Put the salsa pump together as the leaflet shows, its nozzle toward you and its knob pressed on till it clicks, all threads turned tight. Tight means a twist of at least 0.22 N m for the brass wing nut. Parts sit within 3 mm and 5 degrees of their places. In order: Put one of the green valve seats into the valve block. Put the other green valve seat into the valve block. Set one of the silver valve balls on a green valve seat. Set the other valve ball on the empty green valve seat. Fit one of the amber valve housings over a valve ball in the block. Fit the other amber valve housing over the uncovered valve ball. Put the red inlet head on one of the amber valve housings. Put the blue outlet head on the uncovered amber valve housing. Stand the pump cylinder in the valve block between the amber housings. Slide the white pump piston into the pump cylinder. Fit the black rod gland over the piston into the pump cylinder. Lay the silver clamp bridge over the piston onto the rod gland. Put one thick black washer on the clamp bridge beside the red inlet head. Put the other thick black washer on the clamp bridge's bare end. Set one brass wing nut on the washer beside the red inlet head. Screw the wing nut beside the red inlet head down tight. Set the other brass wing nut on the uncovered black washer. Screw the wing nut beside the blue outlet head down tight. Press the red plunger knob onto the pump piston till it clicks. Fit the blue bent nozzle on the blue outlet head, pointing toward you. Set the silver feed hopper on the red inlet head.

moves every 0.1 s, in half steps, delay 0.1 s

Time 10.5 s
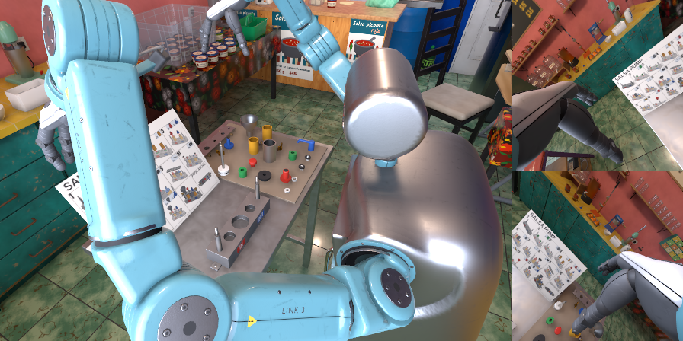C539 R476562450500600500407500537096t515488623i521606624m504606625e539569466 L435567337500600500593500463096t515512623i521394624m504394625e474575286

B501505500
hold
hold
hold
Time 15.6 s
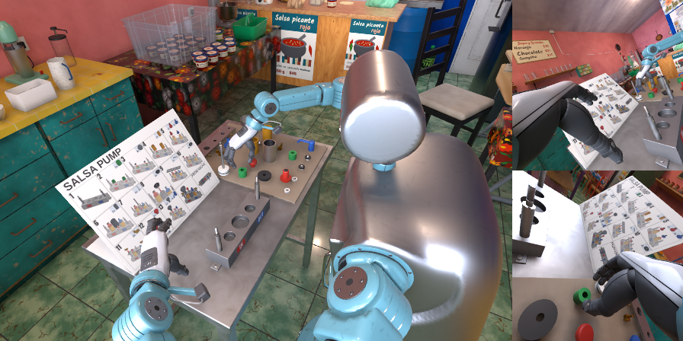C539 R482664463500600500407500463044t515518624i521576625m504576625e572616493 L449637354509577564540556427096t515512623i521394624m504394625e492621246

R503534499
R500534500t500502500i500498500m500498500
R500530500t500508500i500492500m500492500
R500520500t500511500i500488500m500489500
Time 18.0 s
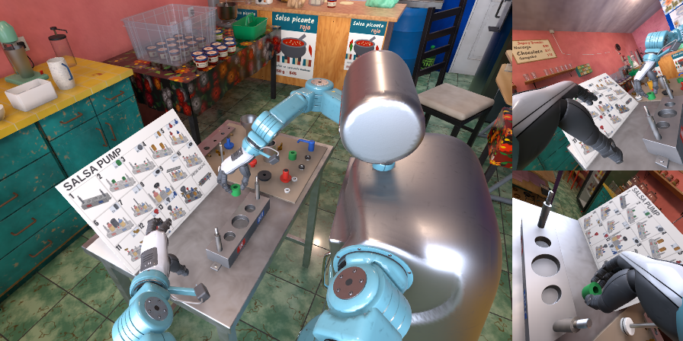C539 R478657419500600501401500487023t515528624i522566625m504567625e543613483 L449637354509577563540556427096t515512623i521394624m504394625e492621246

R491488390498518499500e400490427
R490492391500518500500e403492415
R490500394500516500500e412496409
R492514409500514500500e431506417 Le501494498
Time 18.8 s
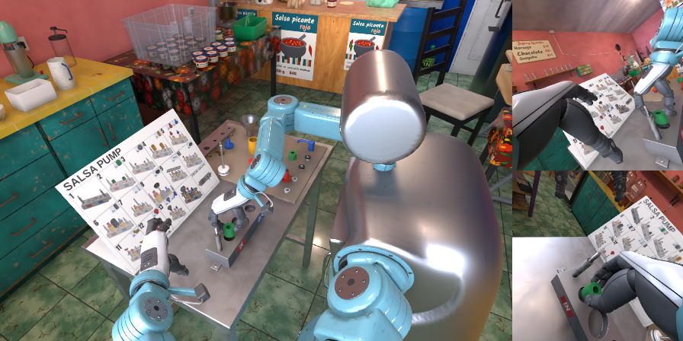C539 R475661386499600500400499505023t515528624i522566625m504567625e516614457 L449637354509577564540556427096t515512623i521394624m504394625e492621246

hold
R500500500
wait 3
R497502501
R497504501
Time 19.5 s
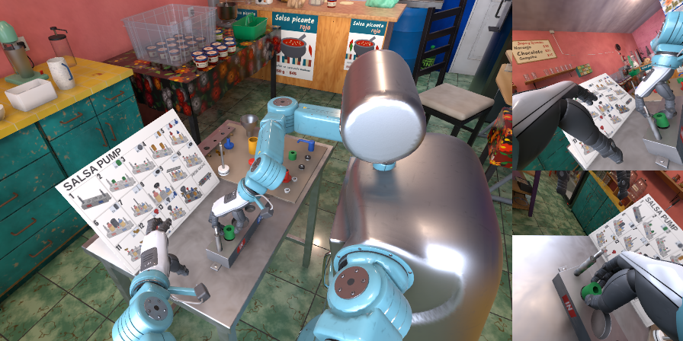C539 R475662386499600500400499505023t515528624i522566625m504567625e516615457 L449637354509577564540556427096t515512623i521394624m504394625e492621246

hold
R500504500t502516495m501494498
R500508500
R500510500
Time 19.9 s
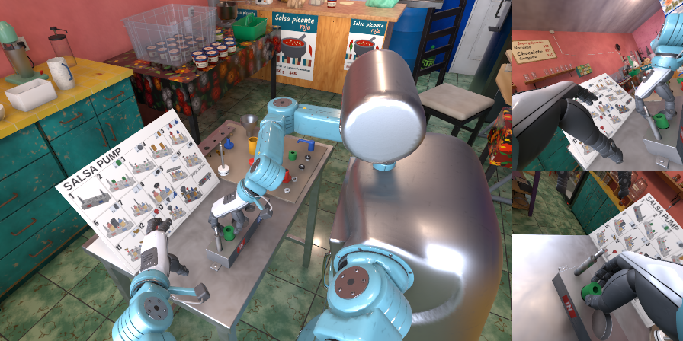C539 R475663386500600500400500505023t515528624i522566625m504567625e516615457 L449637354509577564540556427096t515512623i521394624m504394625e492621246

R500510500
R500508500
R500508500
R500510500
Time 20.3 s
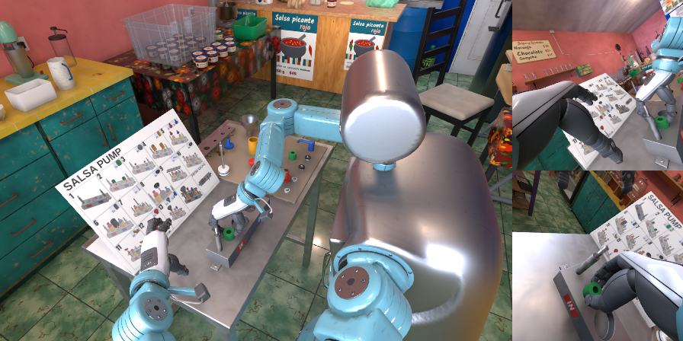C539 R475665386500600500400500505023t516528624i522566625m504567625e516616457 L449637354509577564540556427096t515512623i521394624m504394625e492621246

R500510500
R500506500
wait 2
Rt501508498i499494498m500497499
Rt500499500i500499500m500499500
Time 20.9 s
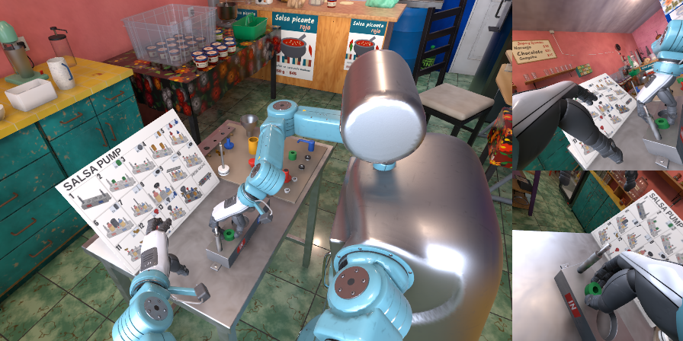C539 R475666386499600500400499505023t516528624i522565625m504566625e516617457 L449637354509577564540556427096t515512623i521394624m504394625e492621246

Ri500501500m500501500
R500502500t500499500i500502500m500502500
Rt500499500i500503500m500503500
Rt500498500i500503500m500503500
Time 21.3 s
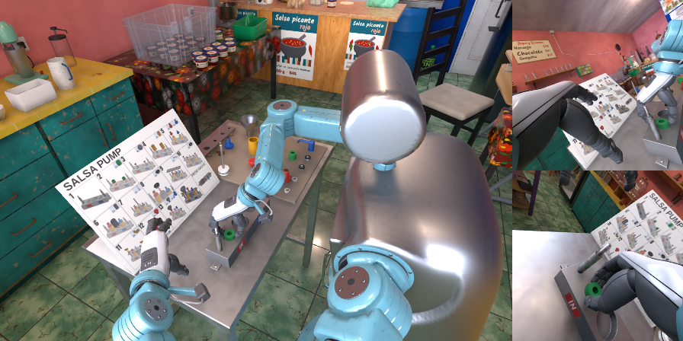C539 R475666386499600500400499505027t515526624i522567625m504568625e516617457 L449637354509577564540556427096t515512623i521394624m504394625e492621246

Rt500494500i500507500m500505500
Rt500493500i500507500
Rt500493500i499507500
Rt500495500
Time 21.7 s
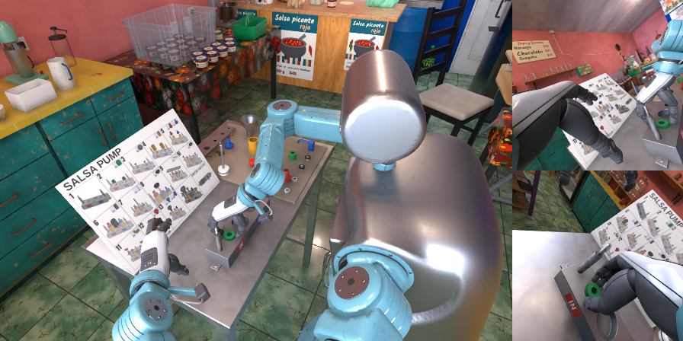C539 R475666386500600500400500505037t515521624i522573625m504573625e516617457 L449637354509577564540556427096t515512623i521394624m504394625e492621246

R500490500t500496501i499503500
R500470500t500499501i500501500
R501440506t500506500i500498500m500499500
R506416516t501514498i500493499m500497499e507446515
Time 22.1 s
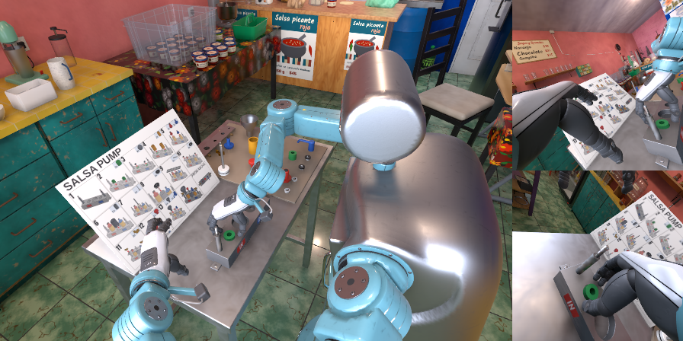C539 R475662386500600500400500505043t515517625i521576625m504573625e516614457 L449637354509577564540556427096t515512623i521394624m504394625e492621246

R511406537t500502500i501500500m500500501
R519416561500502500500i500499500m500501500
R524438582t499491501i500504501m500505501
R527460596501502498500m500504500
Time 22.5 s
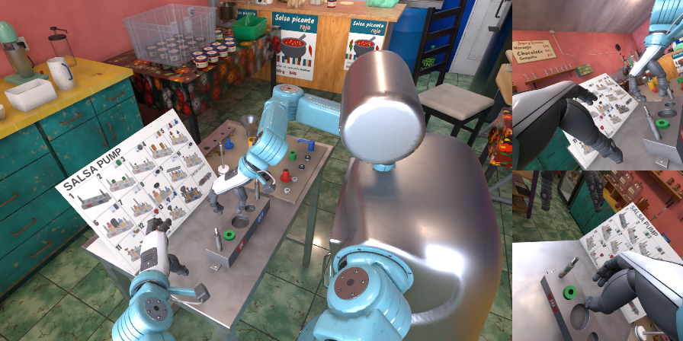C539 R478644396499600500400499506037t515522624i521574625m504573625e524605467 L449637354509577564540556427096t515512623i521394624m504394625e492621246

R529478602501502498500
R531494604500504500500e590504574
R534502606e601508569
R537504605e610514563
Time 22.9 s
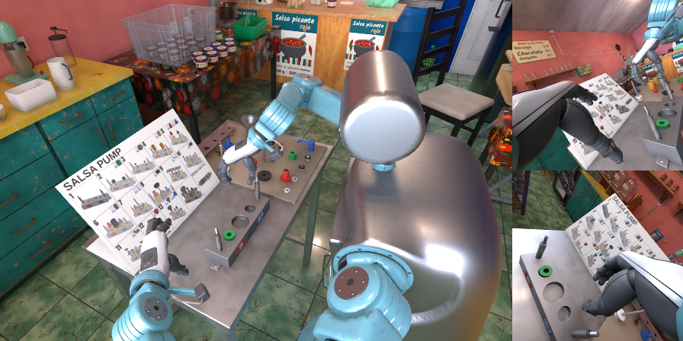C539 R484640418499600500400499508044t515517625i521576626m504577625e543605483 L449637354509577564540556427096t515512623i521394624m504394625e492621246

R541504603501502498500e612514552
R546504599501504498500e615508540
R550504597
R554504595500502500500
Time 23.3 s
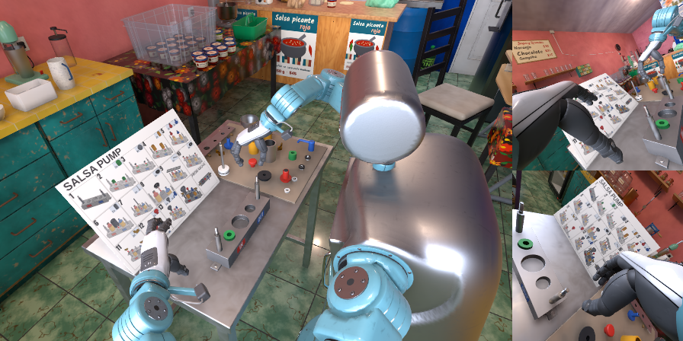C539 R493641439499600500400499510044t515517625i521576626m504577625e568608493 L449637354509577564540556427096t515512623i521394624m504394625e492620246

R559506594500504500500
R563504592
R566504588501502498500
R569504586501502498500
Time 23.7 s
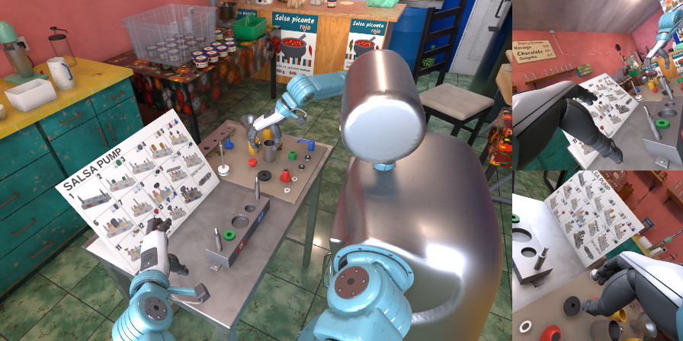C539 R506642459499600500401499511044t515517625i521576626m504577625e595609493 L449637354509577564540556427096t515512623i521394624m504394625e492621246

R571510585499504497500
R570518582
R566534577500502500500e590502457
R561552571500502500500
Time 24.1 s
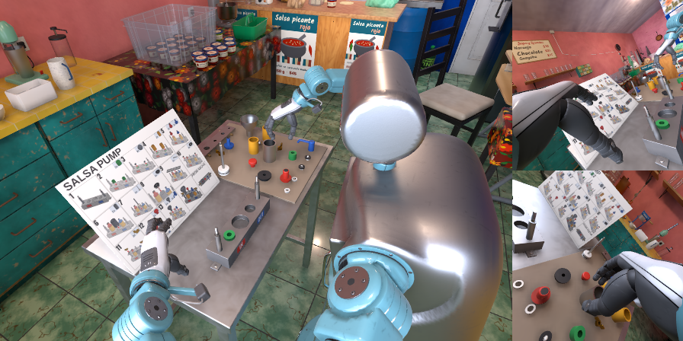C539 R521645477500600500401500513044t515517625i521576626m504577625e618608485 L449637354509577564540556427096t515512623i521394624m504394625e492621246

R547566556500502500500
R530572535
R514564515
R505546503
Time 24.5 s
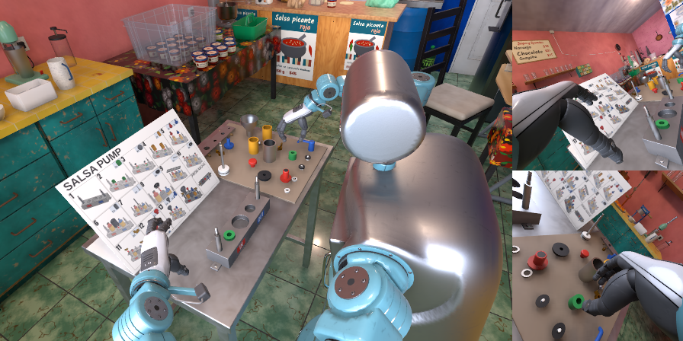C539 R529659487500600500401500514044t515517625i521576626m504577625e625608480 L449637354509577564540556427096t515512623i521394624m504394625e492621246

R500524500
R500508500
R500502500
hold
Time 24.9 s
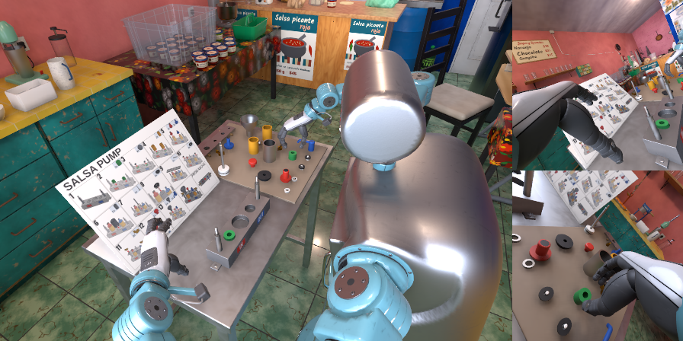C539 R530663487500600500401500514044t515517625i521576626m504577625e625608480 L449637354509577564540556427096t515512623i521394624m504394625e492621246

hold
hold
R500512500
R500524500
R500534500
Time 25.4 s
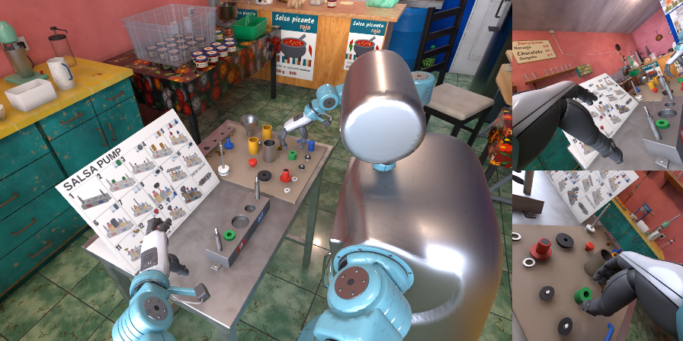C539 R530666487500600500401500514044t515517625i521576626m504577625e625608480 L449637354509577564540556427096t515512623i521394624m504394625e492621246

R500536500t500505500i500497500m500497500
R500530500t500510500i500491500m500491500
R500520500t500513500i500487500m500488500
Rt500511500i500489500m500488500
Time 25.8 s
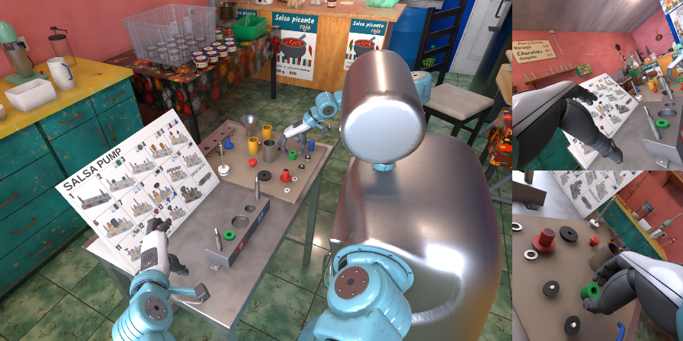C539 R530672487500600500401500514029t515525625i521568626m504569626e624608481 L449637354509577564540556427096t515512623i521394624m504394625e492621246

Rt501505499i500497499m500499499
Rt501511496i500494497m500500498
Rt502517494i500491496m500498497
Rt501512497i500492498m500497499
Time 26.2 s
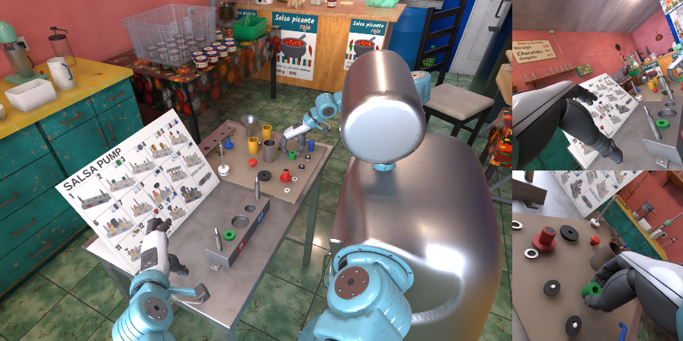C539 R530672487500600500401500514024t515528624i521567625m504568625e624608481 L449637354509577564540556427096t515512623i521394624m504394625e492621246

Rt501512497i499490498m500495499
hold
hold
R498480499
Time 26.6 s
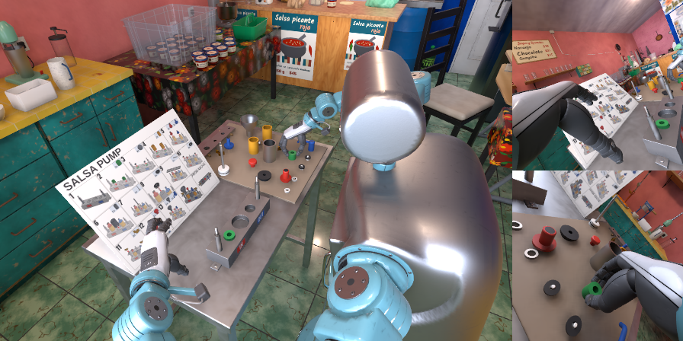C539 R530672487500600500401500514024t515528624i521567625m504567625e624608481 L449637354509577564540556427096t515512623i521394624m504394625e492621246

R497456498e505506496
R488430489
R477414477500502500500
R461416461
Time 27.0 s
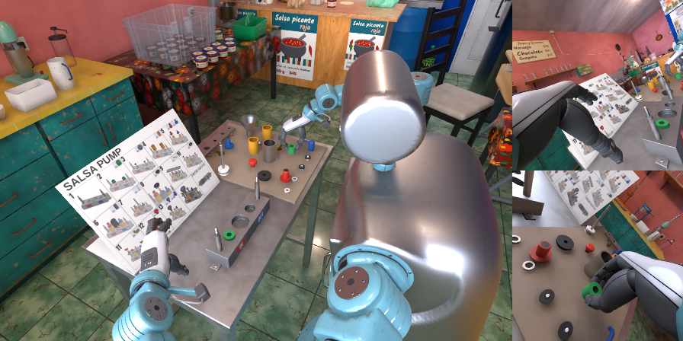C539 R527659485500600500401500515024t515528624i521567626m504567625e623608481 L449637354509577564540556427096t515512623i521394624m504394625e492621246

R448426448500502500500
R438442438500502500500t501513497
R433454432500502500500t501515496i500488497
R431462427500502500500t501517495i499487496m501495498
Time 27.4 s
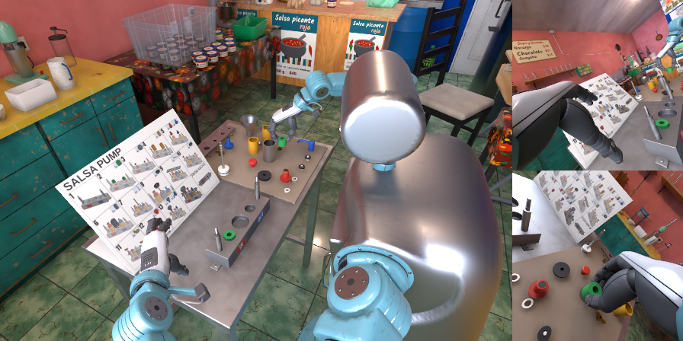C539 R515646472500600500401500516024t515528624i521566626m504567625e608609489 L449637354509577563540556427096t515512623i521394624m504394625e492621246

R434466423500504500500t502518495
R439468419i499487496e383490522
R444468416499502502500
R452468411500502500500
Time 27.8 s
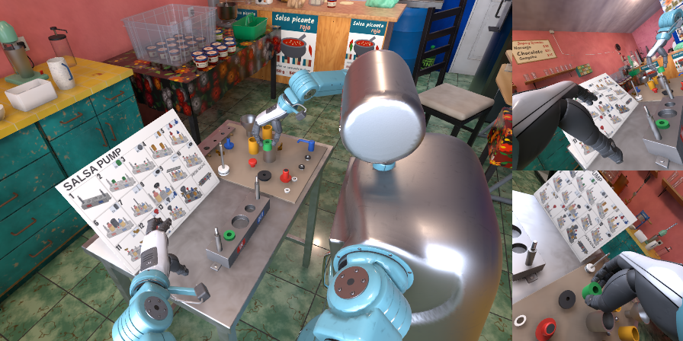C539 R502639455500600500402500518024t515528624i521566625m504567625e583607494 L449637354509577563540556427096t515512623i521394624m504394625e492620246

R458470409500504500500
R465470406
R470470402499502502500
R475482398499502502500e390466456
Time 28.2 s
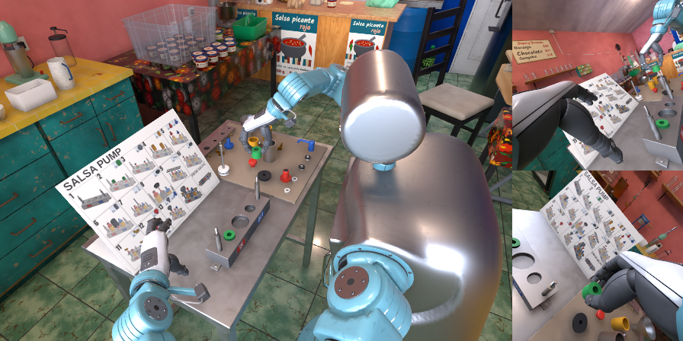C539 R494632435500600500402500521024t515528624i521566625m504567625e557603490 L449637354509577563540556427096t515512623i521394624m504394625e492621246

R478502400500502500500
R482536413500502500500
R487566431
R491588453498502499500
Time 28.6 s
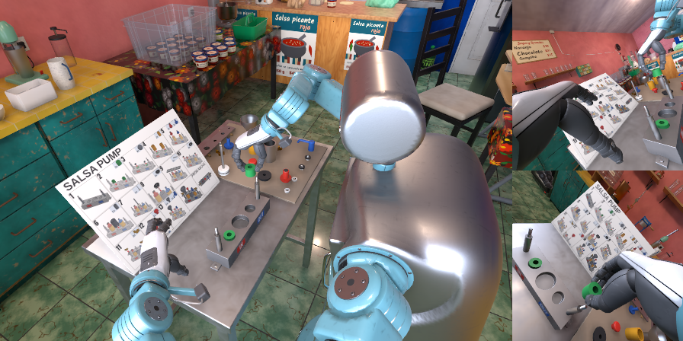C539 R490639416500600500403500522024t515528624i521566625m504567625e538601480 L449637354509577563540556427096t515512623i521394624m504394625e492621246

R494598474
R496592488t502516496i499489497m500496499e489548495
R501576496t502518495i499488496m500495499
R501552498i499487496
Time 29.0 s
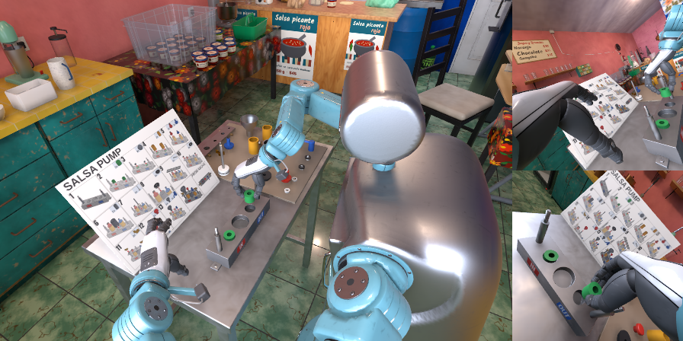C539 R489656413501600500403501523024t515528624i521566625m504567625e534610477 L449638354509577563540556427096t515512623i521394624m504394625e492621246

R500532500t502513496i499491497m500497499
R500514500t502513497
hold
hold
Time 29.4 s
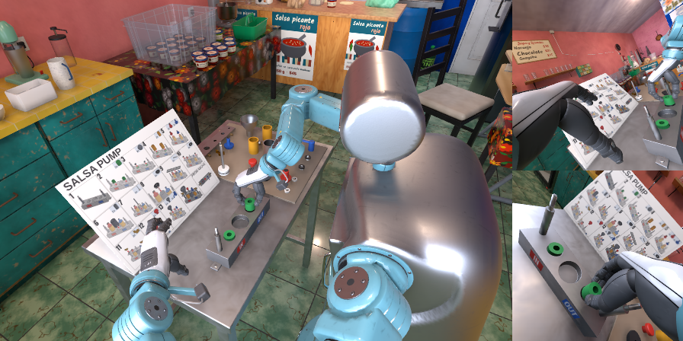C539 R489662412500600500403500523024t515528624i521566625m504567625e534614478 L449637354509577564540556427096t515512623i521394624m504394625e492621246

hold
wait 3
R499502502
R497504501
R499504502
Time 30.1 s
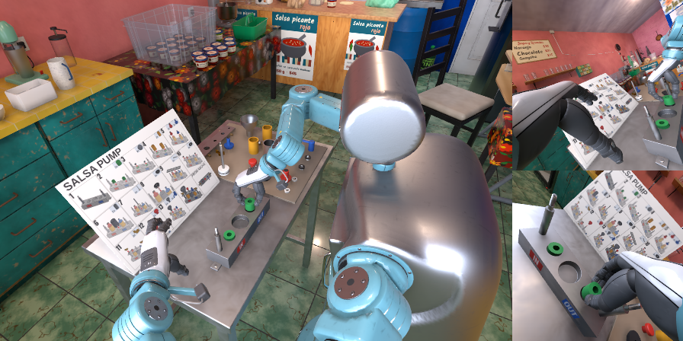C539 R489662413500600500403500523024t515528624i521566625m504567625e534615478 L449637354509577564540556427096t515512623i521394624m504394625e492621246

R500504500
R500506500
R500508500
R500510500
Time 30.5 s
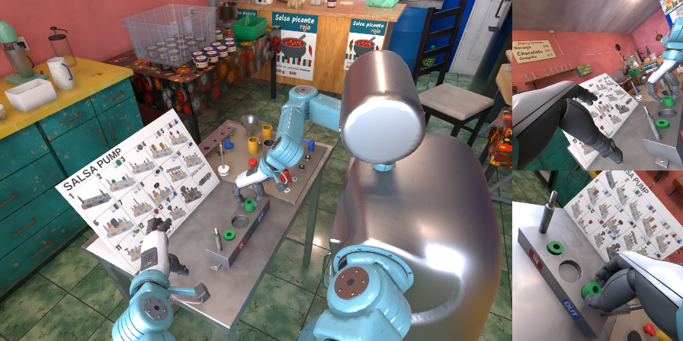C539 R489663413500600500403500523024t515528624i521566625m504567625e534615478 L449637354509577564540556427096t515512623i521394624m504394625e492621246

R500510500
R500510500
R500510500t500513496
R500510500
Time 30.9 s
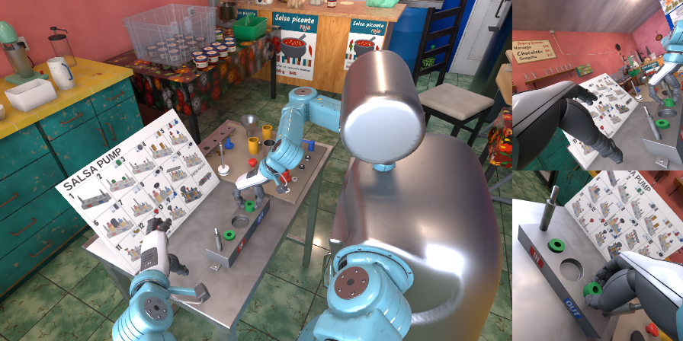C539 R489666413500600500403500523024t515528624i521566625m504567625e535617478 L449637354509577564540556427096t515512623i521394624m504394625e492621246

R500508500
hold
Rt501514496
Rt501513497i500491498
Rt502515496i500490497m500496499
Rt501512497i500492498m500497499
Rt500504499i500497499m500499499
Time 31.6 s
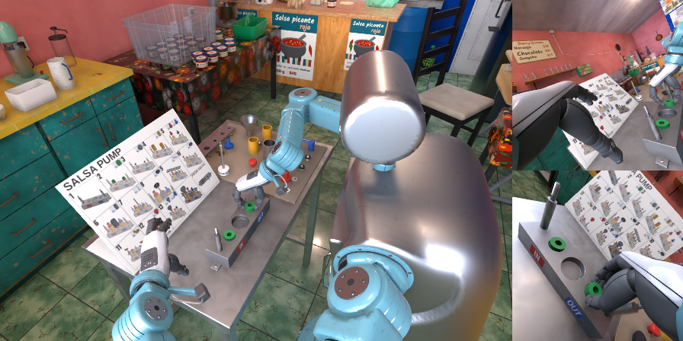C539 R489666413500600500403500523024t514528624i521566625m504567625e535617478 L449637354509577564540556427096t515512623i521394624m504394625e492621246

Rt500499500i500501500m500501500
Rt500498500i499502500m500502500
Rt500498500i499502500m500502500
Rt500498500i500503500m500503500
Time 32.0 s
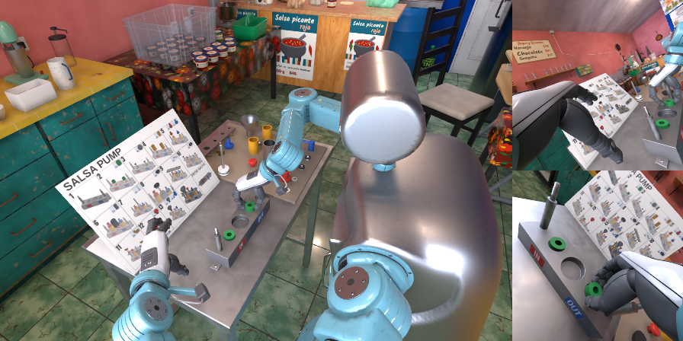C539 R489666413500600500403500523028t514526624i520568625m504569625e535617478 L449637354509577564540556427096t515512623i521394624m504394625e492621246

Rt500495500i500506500m500504500
Rt501494500i501507500
Rt501493500i501506500
Ri501505500
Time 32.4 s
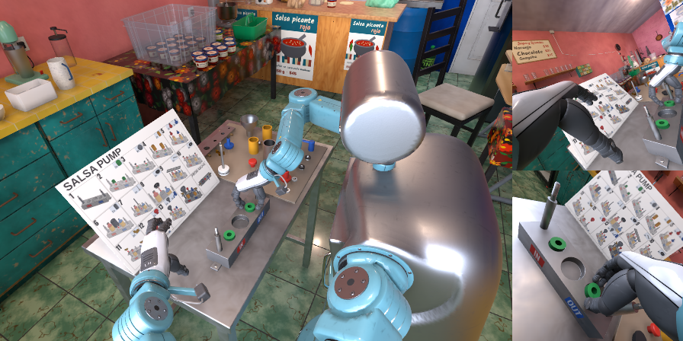C539 R489666413500600500403500523038t515521624i521574625m504572625e535617478 L449637354509577564540556427096t515512623i521394624m504394625e492621246

R498498499t501497501i500503501m501501501
R500482500i500502501
R500456500t500501500m500501500
R501426506t500507499i500496499m500498499e504450505
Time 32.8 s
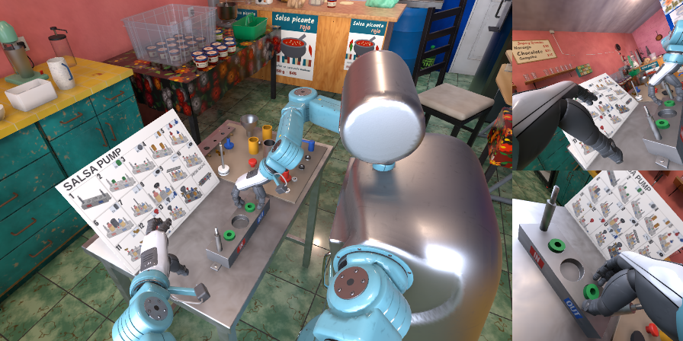C539 R489662413500600500403500523042t515518625i521577626m504573626e534615478 L449637354509577564540556427096t515512623i521394624m504394625e492621246

R501404516t500502500i500497500m500500499
R502400533500498500500t500501500
R504410551500496500500t500501500i500498500m500498500
R507432575500496500500i500499500m500500501
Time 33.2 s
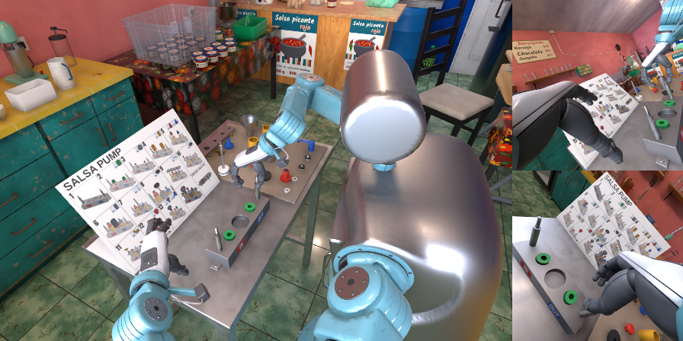C539 R490642419500600500402500522037t515521624i521574626m504573625e541604482 L449637354509577564540556427096t515512623i521394624m504394625e492621246

R509456593500496500500t500508499i500495499m500498500
R511484604500496500500t500501500i500499500m500501500
R512506607500494500500t500507499i500495499m500497499
R510518606t500498500i500500501m500499500e603516527
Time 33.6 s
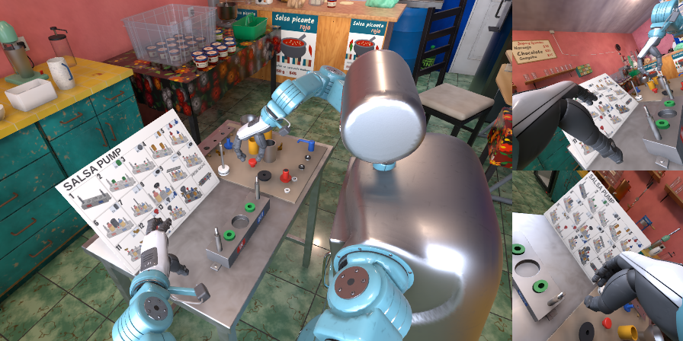C539 R492638440500600499402500518031t515525624i521570625m504572625e562606491 L449637354509577564540556427096t515512623i521394624m504394625e492621246

R510522606501496498500t500504500i500497500
R510522606501494498500t500496501i500501501
R512524607502494501500i500501500
R512524607502494501500
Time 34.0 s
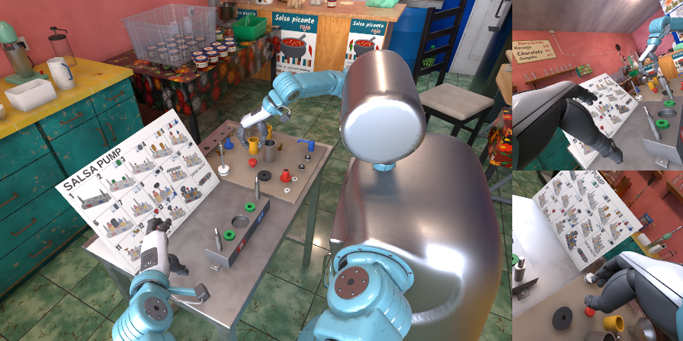C539 R494642463500600500401500514030t515525624i521570626m504571625e581609494 L449637354509577564540556427096t515512623i521394624m504394625e492621246

R510522606
R510522606500496500500
R510524606500494500500
R510526606502494501500
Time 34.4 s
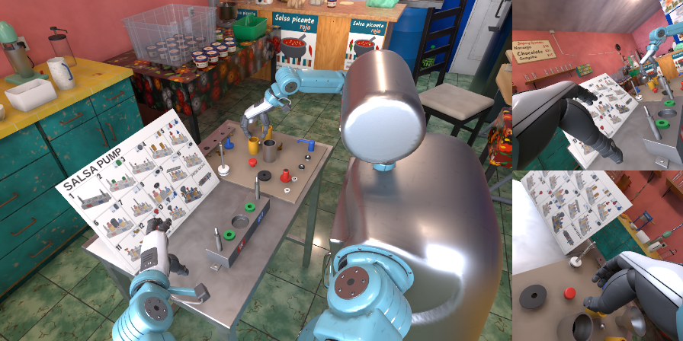C539 R496647485500600499401500511032t515523625i521570626m504571625e591611493 L449637354509577564540556427096t515512623i521394624m504394625e492621246

R511530604502494501500
R510542599
R508552591500496500500
R507560568
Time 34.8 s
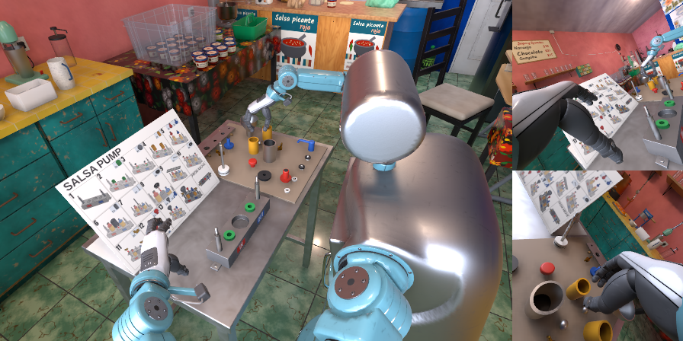C539 R498656506500600499400500507032t515523625i521570626m504571625e592612493 L449637354509577564540556427096t515512623i521394624m504394625e492621246

R504562544503498499500
R501550520
R501532506
R500514500
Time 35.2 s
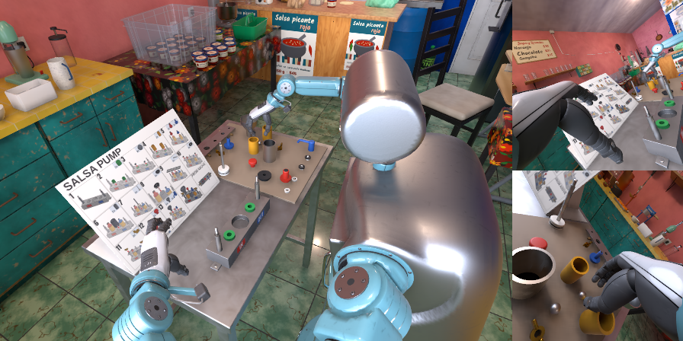C539 R498666513500600500400500506032t515523625i521570626m504571625e591614493 L449637354509577564540556427096t515512623i521394624m504394625e492621246

R500504500
hold
R500500500
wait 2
R500512500
R500524500
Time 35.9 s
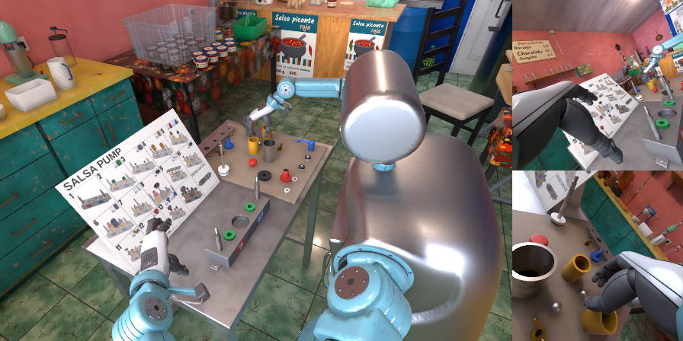C539 R498667513500600500400500506032t515523625i521570626m504571625e591615493 L449637354509577564540556427096t515512623i521394624m504394625e492621246

R500534500
R500538500t500503500i500497500m500498500
R500530500t500506500i500494500m500496500
R500520500m500496500e497496501
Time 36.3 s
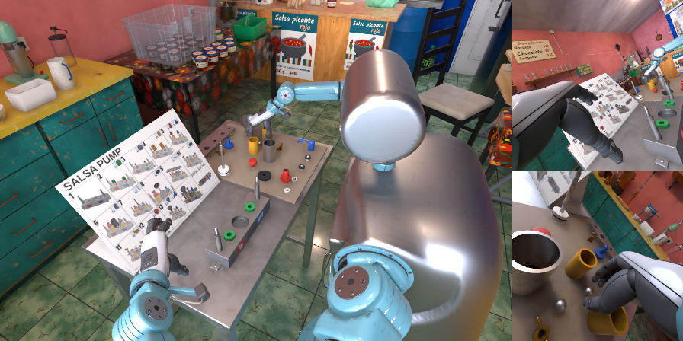C539 R498673513500600500400500506032t515524625i521570626m504570625e591616493 L449637354509577564540556427096t515512623i521394624m504394625e492621246

Rt500505500i500494500m500496500
R500502500t500505500i500494500m500496500
Ri500494500m500496500
Rt500505500i500494500m500496501
